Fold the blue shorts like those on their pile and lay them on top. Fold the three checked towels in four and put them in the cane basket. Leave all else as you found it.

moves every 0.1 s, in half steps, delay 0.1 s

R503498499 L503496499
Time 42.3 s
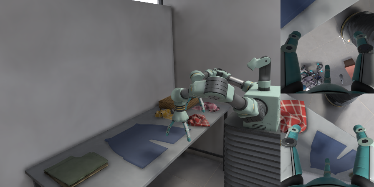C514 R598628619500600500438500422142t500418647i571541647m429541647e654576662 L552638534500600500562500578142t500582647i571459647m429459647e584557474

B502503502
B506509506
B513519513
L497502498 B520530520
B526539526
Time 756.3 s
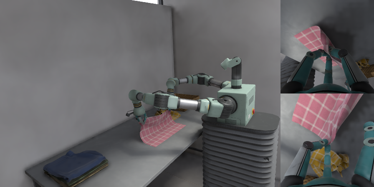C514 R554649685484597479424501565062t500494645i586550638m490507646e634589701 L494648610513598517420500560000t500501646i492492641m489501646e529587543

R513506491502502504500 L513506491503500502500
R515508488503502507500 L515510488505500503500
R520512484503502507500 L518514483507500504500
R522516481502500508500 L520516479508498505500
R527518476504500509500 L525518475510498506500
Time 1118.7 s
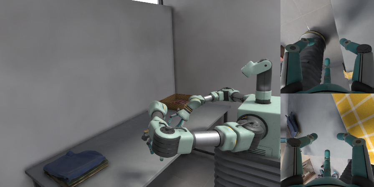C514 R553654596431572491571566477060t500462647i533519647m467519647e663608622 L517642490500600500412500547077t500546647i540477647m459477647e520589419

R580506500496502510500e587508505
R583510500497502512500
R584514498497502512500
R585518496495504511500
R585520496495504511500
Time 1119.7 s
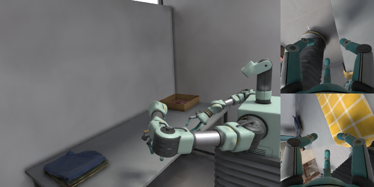C514 R585661596420560491559575471060t500462647i533519647m467519647e700614618 L517642490500600500412500547077t500546647i540477647m459477647e520589420

R560530488497504512500
R551528487499504513500
R543526484502504515500
R529520483503504514500e537532478
R521516485504504512500e531542477
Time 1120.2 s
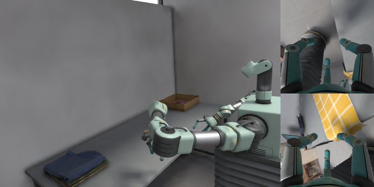C514 R595667594415552493551580468060t500462647i533519647m467519647e712617613 L517642490500600500412500547077t500546647i540477647m459477647e520589420

R516510489505504510500e526550474
R514510490506502509500e528558470
R514510492505504508500e531564465
R515512491506504509500e534574457
R520516491508506510500e541586443
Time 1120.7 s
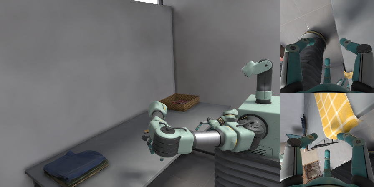C514 R598669592411546497545584470060t500462647i533519647m467519647e718628607 L517642490500600500412500547077t500546647i540477647m459477647e520589420

R522520490510506514500e545594429
R525526490512508515500e548604412
R528530489513510517500e549606396
R528532489514512518500e544604388
R526532488515512521500e537596384
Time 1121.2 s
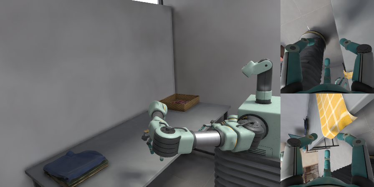C514 R602674590407538504536590474060t500462647i533519647m467519647e727647590 L517642490500600500412500547077t500546647i540477647m459477647e520589420

R521532489515510521500e527584389
R515530491515510521500
R509528494516512520500
R505526496515516517500
R502524497514518516500
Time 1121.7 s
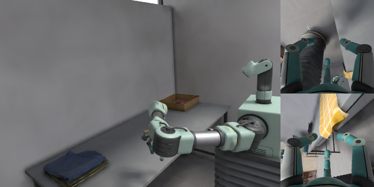C514 R605680589404523514521596482060t500462647i533519647m467519647e731663569 L517642490500600500412500547077t500546647i540477647m459477647e520589420

R500522496513520513500
R499520497513518513500
R499518497511518512500
R499518497510516511500
R499516497510516511500
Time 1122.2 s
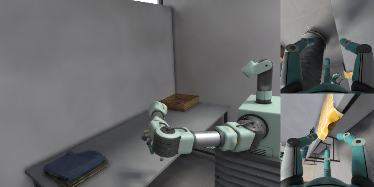C514 R605684589405513528510599489060t500462647i533519647m467519647e728674549 L517642490500600500412500547077t500546647i540477647m459477647e520589420

R499514497509514508500
R498512499509514508500
R497510498507512507500
R497508498507512507500
R497506498506510506500
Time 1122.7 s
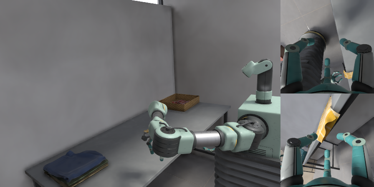C514 R604687589407505538503600495060t500462647i533519647m467519647e723679537 L517642490500600500412500547077t500546647i540477647m459477647e520589420

R498504499506508506500
R499502502504506505500
R499504502504506505500
hold
hold
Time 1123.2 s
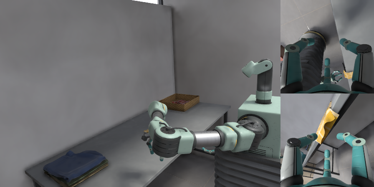C514 R604688589410500543500600498060t500462647i533519647m467519647e719682532 L517642490500600500412500547077t500546647i540477647m459477647e520589420

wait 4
R502498501
hold
hold
Rt500484500i487493500m513493500
Rt500472500i489494502m510494502
Ri489494501m511494501
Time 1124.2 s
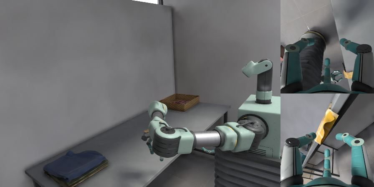C514 R604688589410500543499600498058t500447648i525514648m475515648e719682532 L517642490500600500412500547077t500546647i540477647m459477647e520589420

Rt500486499i488493499m512493499
hold
hold
hold
hold
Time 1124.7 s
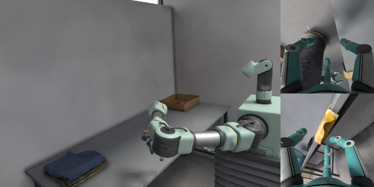C514 R604688589410500543499600498049t500433647i513507647m487508646e719682532 L517642490500600500412500547077t500546647i540477647m459477647e520589420

hold
R500500500
R497500501500502500500
R494502501500504500500
R490502501500506500500
R489502503502508501500
R487502501502508501500
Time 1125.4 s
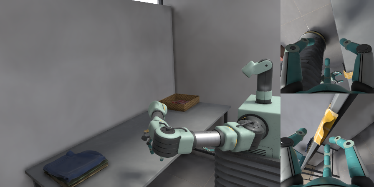C514 R602689589411500546499600499049t500433647i513507647m487508646e716683529 L517642490500600500412500547077t500546647i540477647m459477647e520589420

R486502503502508501500
R486500503500508500500
R487500506500508500500
R488500504502508501500
R490500505502506501500
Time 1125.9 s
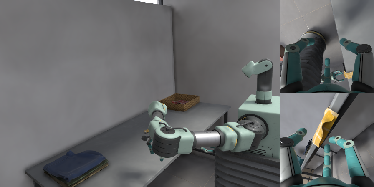C514 R599689590414499550499600499049t500433647i513507647m487508646e710686524 L517642490500600500412500547077t500546647i540477647m459477647e520589420

R488500504502506501500
R489500507500506500500
R487500509500508500500
R487500509500508500500
R489498507502506501500
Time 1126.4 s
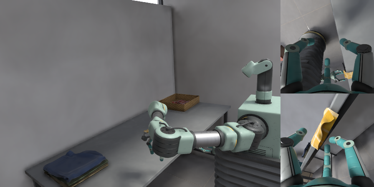C514 R596690592416499555499600500049t500433647i513507647m487508646e704688520 L517642490500600500412500547077t500546647i540477647m459477647e520589420

R489498507502506501500
R489496510
R491498511
R491498511
R491498511
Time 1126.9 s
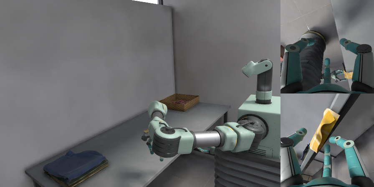C514 R594690594418498557498600501049t500433647i513507647m487508646e700689519 L517642490500600500412500547077t500546647i540477647m459477647e520589420

R491496511
R491496511
R489496510
R490498508
R490496508e481506504
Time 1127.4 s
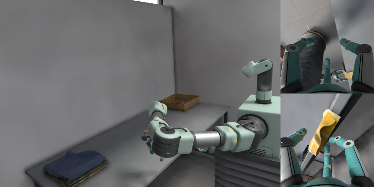C514 R591690596418498557498600501049t500433647i513507647m487508646e697690521 L517642490500600500412500547077t500546647i540477647m459477647e520589420

R492496509e482506503
R492496509e483504504
Re489502503
hold
hold
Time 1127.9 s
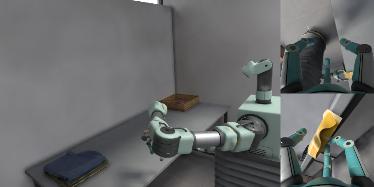C514 R590689597418498557498600501049t500433647i513507647m487508646e695691521 L517642490500600500412500547077t500546647i540477647m459477647e520589420

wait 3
R503496499
R503494499
R503490499
R503488499e493502493
R506488499e492502490
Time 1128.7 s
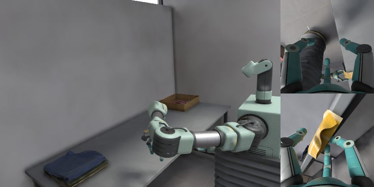C514 R590689597418498557498600501049t500433647i513507647m487508646e694691521 L517642490500600500412500547077t500546647i540477647m459477647e520589420

R507488497e495500490
R509490496e499498490
R510490495e502498489
R511490493e501498487
R510490492e501498487
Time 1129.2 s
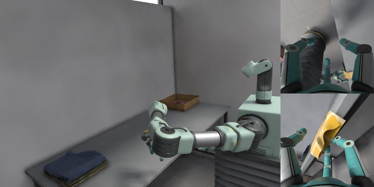C514 R591687596418498557498600501049t500433647i513507647m487508646e694691518 L517642490500600500412500547077t500546647i540477647m459477647e520589420

R509488494e497498486
R508486495e496498488
R507486497e495500490
R506484499
R504484498
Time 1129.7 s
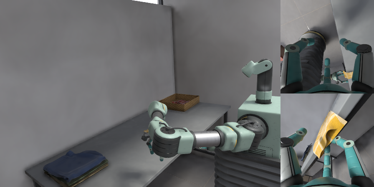C514 R592685595418498557498600501049t500433647i513507647m487508646e694690516 L517642490500600500412500547077t500546647i540477647m459477647e520589420

R503484499
R503484499
R502484501e499500506
R502484501
R502484501
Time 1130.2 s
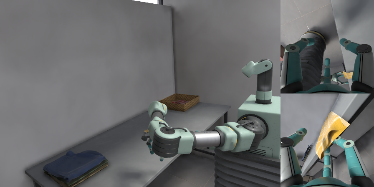C514 R592682595418498557498600501049t500433647i513507647m487508646e694690515 L517642490500600500412500547077t500546647i540477647m459477647e520589420

R503486499500498500500
R503488499
R503490499
R502492501
hold
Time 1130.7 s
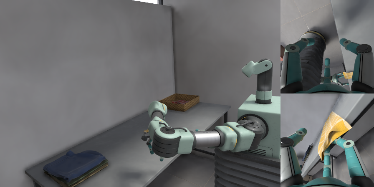C514 R592680595417498556499600501049t500433647i513507647m487508646e694690516 L517642490500600500412500547077t500546647i540477647m459477647e520589420

hold
hold
Rt500512500i493497500m506496500
Rt500533500
Rt500521504
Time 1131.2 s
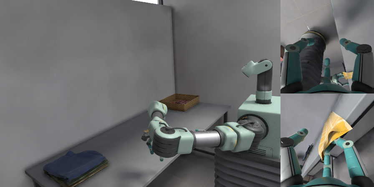C514 R592679595417498556499600501034t500447647i509506647m491505647e693690516 L517642490500600500412500547077t500546647i540477647m459477647e520589420

Rt500518503
Rt500518502
Rt500522499
Rt500524496
Rt500522495
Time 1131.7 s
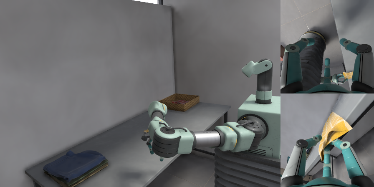C514 R592679595417498556499600501008t500481649i507505647m492504647e693690516 L517642490500600500412500547077t500546647i540477647m459477647e520589420

hold
Rt500508497
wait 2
Rt500502499i497496499m503496499
Ri495495499m504495499
hold
Ri494495499m505495499
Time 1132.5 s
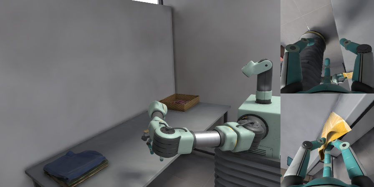C514 R592679595417498556499600501002t500488648i506504648m493505648e693690516 L517642490500600500412500547077t500546647i540477647m459477647e520589420

Rm506495499
Ri496497498m505496498
Rt500517492i482489487m518489488
Rt500529482i468481470m532481471
Rt500538472i459476453m540476454
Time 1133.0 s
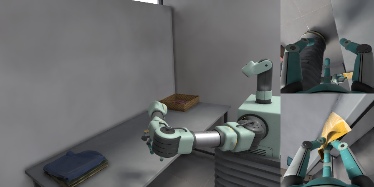C514 R592679595417498556499600501000t500489648i504504648m495503648e693690516 L517642490500600500412500547077t500546647i540477647m459477647e520589420

Rt500537472
Ri460475454m540477455
hold
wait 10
R500494504
R496490507499498497500
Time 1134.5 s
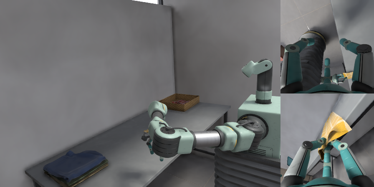C514 R592679595417498556499600501000t500489648i504504648m495503648e693690516 L517642490500600500412500547077t500546647i540477647m459477647e520589420

R492484514499496497500
R488480519499494497500
R485476524499492497500e472510530
R481472526498490496500e462512531
R478468528498490496500e453512534
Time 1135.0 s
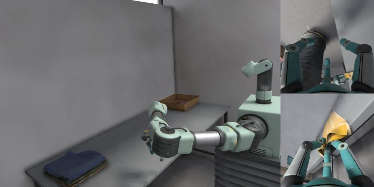C514 R589676598415500553501600500000t500489648i504504648m495503648e689692520 L517642490500600500412500547077t500546647i540477647m459477647e520589420

R475462532496488495500e453512549
R472458537496486495500e452510562
R472454541496486495500
R467450545497486493500
R465446549496486491500
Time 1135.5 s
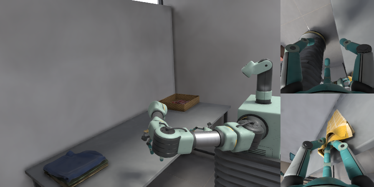C514 R583668606411505545504600498000t500489648i504504648m495503648e680694532 L517642490500600500412500547077t500546647i540477647m459477647e520589420

R463442552495488490500
R463438555495488490500
R464436558495490490500
R465434556496488491500
R468434551495488490500e472458628
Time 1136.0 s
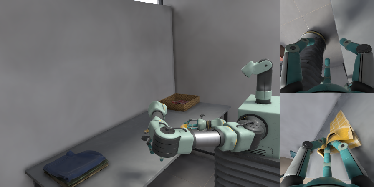C514 R575657616408512537512599496000t500489648i504504648m495503648e671691556 L517642490500600500412500547077t500546647i540477647m459477647e520589420

R472436544496490491500e477454620
R481450531498492492500e485464588
hold
hold
R503496499500500500500
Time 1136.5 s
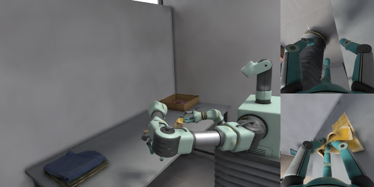C514 R571649622407518531517598495000t500489648i504504648m494503648e668684571 L517642490500600500412500547077t500546647i540477647m459477647e520589420

hold
hold
hold
hold
hold
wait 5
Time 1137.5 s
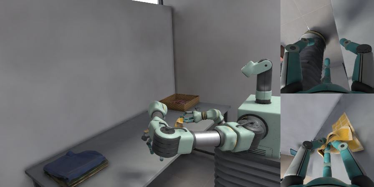C514 R571649622407518532517598495000t500489648i504504648m494503648e668685571 L517642490500600500412500547077t500546647i540477647m459477647e520589420

hold
Rt500536473
hold
hold
hold
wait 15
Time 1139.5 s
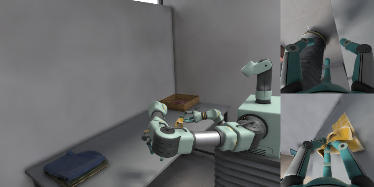C514 R571649622407518532517598495000t500489648i504504648m494503648e668685571 L517642490500600500412500547077t500546647i540477647m459477647e520589420

hold
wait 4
R494474513499500494500
R486448522495502490500e478456573
R479424534493502484500e498416631
R476418535493502481500e515390653
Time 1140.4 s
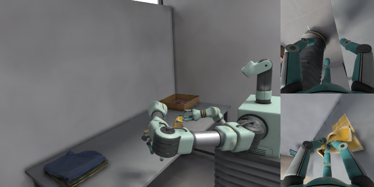C514 R569643624408522532521598493000t500489648i504504648m494503648e666679580 L517642490500600500412500547077t500546647i540477647m459477647e520589420

R480416535494502482500e515376649
R485414531494504482500e495380622
R489410526494504482500
R490408520493504481500e472384586
R492408514493504481500e480374582
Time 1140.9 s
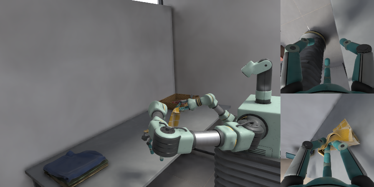C514 R565627631412535533533594488000t500489648i504504648m494503648e666656605 L517642490500600500412500547077t500546647i540477647m459477647e520589419

R496408507492504483500e490364576
R501410503492506483500e495360568
R504408498492508483500e493360557
R505408496492508483500e490360546
R504408493492508483500e488360535
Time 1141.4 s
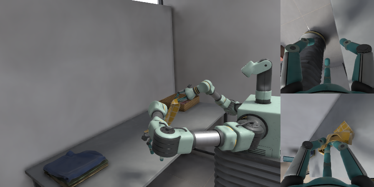C514 R564609632419547534543588481000t500489648i504504648m494503648e664628619 L517642490500600500412500547077t500546647i540477647m459477647e520589419

R504408493492510483500e487362525
R504408493492510483500e479368515
R505406492492510483500e477372507 Le498504503
R505406492492510483500e475378499
R505404489493510484500e470382491
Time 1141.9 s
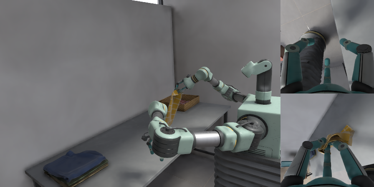C514 R565592631427559536552581473000t500489648i504504648m494503648e661601622 L517642490500600500412500547077t500546647i540477647m459477647e520589419

R505406489493510484500e472384485
R505406489493510484500e469388478
R504406490492510486500
R504408490491510487500
R504410490491510487500
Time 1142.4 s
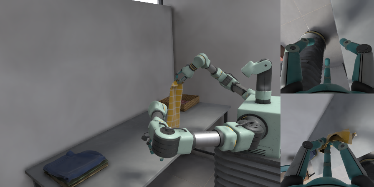C514 R566574629437568538558574465000t500489648i504504648m494504648e656579618 L517642490500600500412500547077t500546647i540477647m459477647e520590419

R505410489491510487500e472402459
R505410489493510489500e473400453
R505414489493510489500
R506420490493510489500
R505426492494508491500
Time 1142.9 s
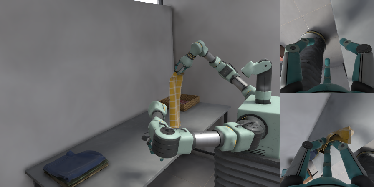C514 R566557627446575538561566457000t500489648i504504648m494504648e651560609 L517642490500600500412500547077t500546647i540477647m459477647e520590419

R505434492495508492500
R504440490495506492500
R505446492497506493500
R504454493497506493500
R503460495498506496500
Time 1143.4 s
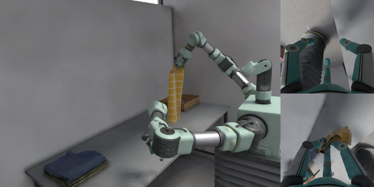C514 R567546626452579537563561452000t500489648i505504648m494504648e646548599 L517642490500600500412500547077t500546647i540477647m459477647e520590419

R503468495498504496500
R505474496
R505482496498502499500
hold
hold
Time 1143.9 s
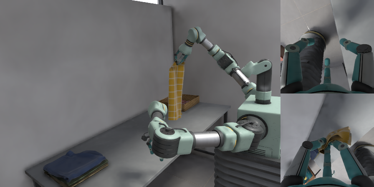C514 R567541625454581537563559450000t500489648i505504648m494504648e643543594 L517642490500600500412500547077t500546647i540477647m459477647e520590419

R504498500
hold
hold
hold
hold
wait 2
